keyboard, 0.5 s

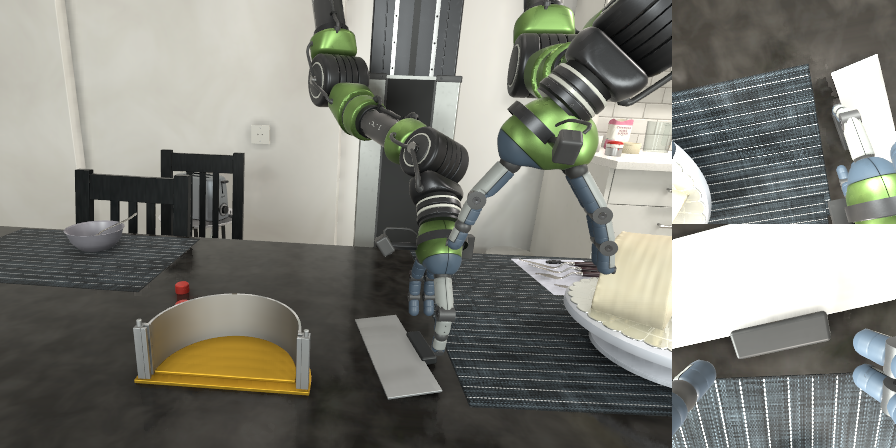R 146 300 539, 0 100 0, -3 0 100, 83, tips 0 -51 145, 12 49 147, -12 50 147. L 213 144 434, 0 100 0, -95 0 31, 126, tips 0 75 145, 12 -74 147, -12 -74 147. Base. Camera 346, 1 28 96, 100 -4 0

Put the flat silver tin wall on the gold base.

R> a1 f22 i1
